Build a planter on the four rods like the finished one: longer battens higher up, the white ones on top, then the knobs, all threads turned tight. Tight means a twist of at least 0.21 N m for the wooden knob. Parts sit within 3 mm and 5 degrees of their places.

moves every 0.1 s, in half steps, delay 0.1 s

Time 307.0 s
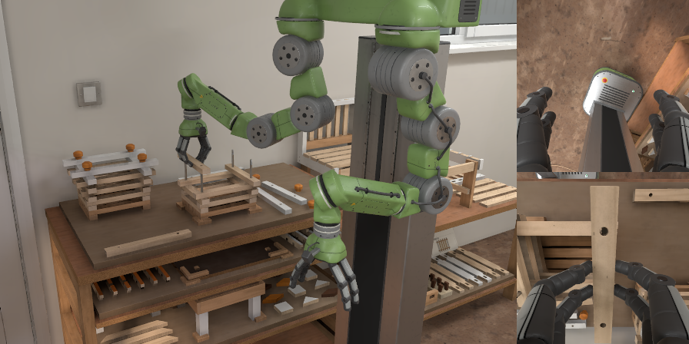C519 R445636674500600499415500447022t519483646i518521646m482519646r482481646e507599636 L539664515500600500422500563126t518574647i518426647m482426647r482574647e605616552

hold
R502514498
R502528498e504514498
R502536500i500471487m500471487r500528487e506514496
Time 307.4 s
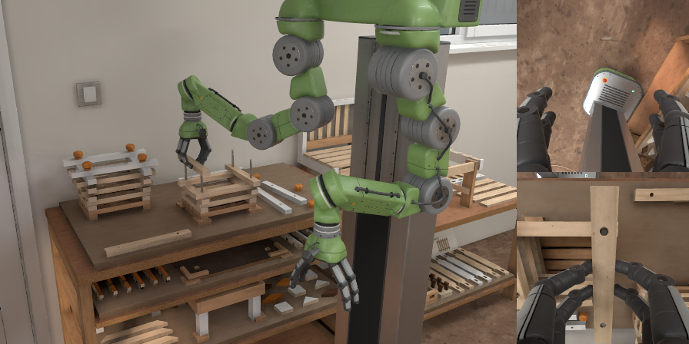C519 R445639674500600499415500447022t519483646i518521646m482519646r482481646e507600636 L539664515500600500422500563126t518574647i518426647m482426647r482574647e605616552

R502538498
R502538498
R502538498
R502538500
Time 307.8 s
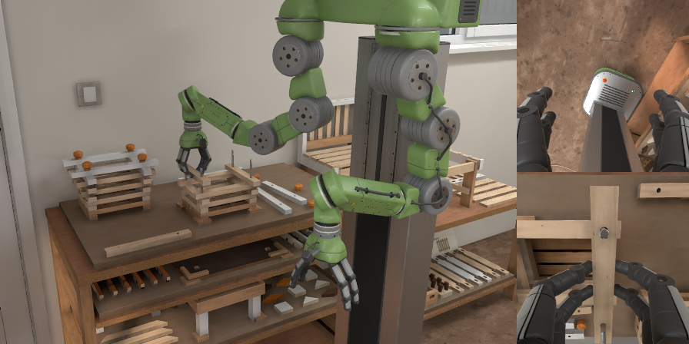C519 R445647674500600499415500447022t519483646i518520646m482519646r482481646e508604635 L539664515500600500422500563126t518574647i518426647m482426647r482574647e605616552

R502536500
R502528500
R502518498
R502508498
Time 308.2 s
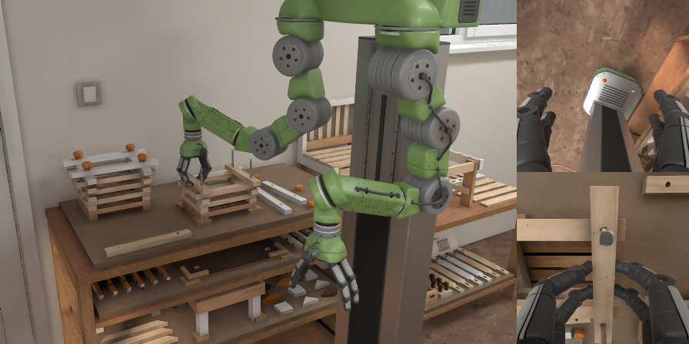C519 R445654674500600499415500447022t519483646i518520646m482519646r482481646e509608634 L539664515500600500422500563126t518574647i518426647m482426647r482574647e605616552

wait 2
Rt500515494i500478491m500478491r500522491
Rt500505499i500492498m500492498r500508498
Rt500499500i500501500m500501500r500499500
Rt500499500i500501500m500501500r500499500
Rt500498500i500502500m500501500r500498500
Rt500498500i500502500m500502500r500498500
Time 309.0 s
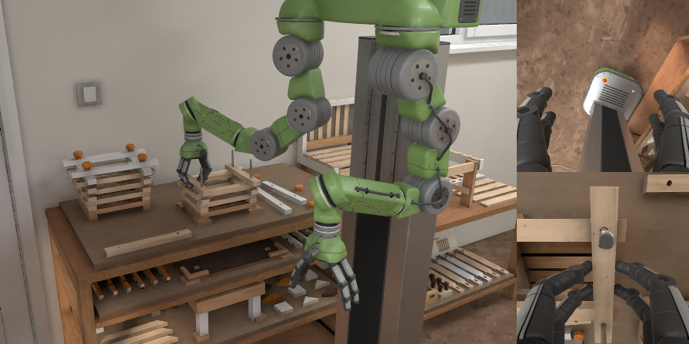C519 R445655674500600499415500447027t519480647i518523646m482522647r482479646e509608634 L539664515500600500422500563126t518574647i518426647m482426647r482574647e605616552

Rt500494500i500505500m500505500r500495500
hold
Ri500502500m500503500
hold
R502494500i500499500
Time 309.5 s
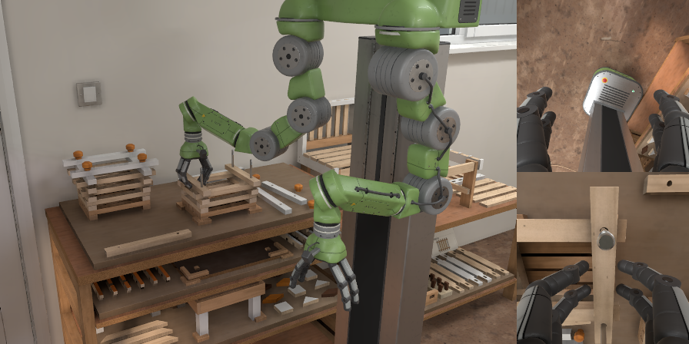C519 R445655674500600499415500447036t519475647i518527646m482526647r482475646e509608634 L539664515500600500422500563126t518574647i518426647m482426647r482574647e605616552

R502476502
R502456504500496500500
R506440516500488500500
R509432530500482500500
